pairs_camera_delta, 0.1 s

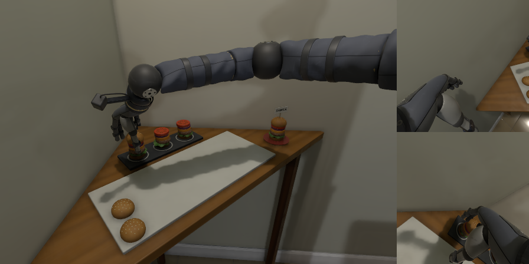R -201 29 648, 0 88 48, -71 -34 62, 84, tips 15 -3 125, 24 96 125, 6 97 125, -10 40 66, -22 39 59. L -250 32 196, 1 88 47, 91 18 -36, 96, tips 15 12 123, 21 -106 124, 4 -106 125, -13 -107 122, -28 -104 102. Camera 443, -1 -88 -47

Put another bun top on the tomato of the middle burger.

R: position x=+4 y=+34 z=-34 rotation rx=-0.2 ry=-3.8 rz=-2.3 grip=-1 thumb thumb_x=+0 thumb_y=-1 thumb_z=+0 index index_x=+0 index_y=+0 index_z=+0 middle middle_x=+0 middle_y=+0 middle_z=+0 ring ring_x=+0 ring_y=+0 ring_z=+0 little little_x=+0 little_y=+0 little_z=+0 | L: position x=+0 y=+0 z=+0
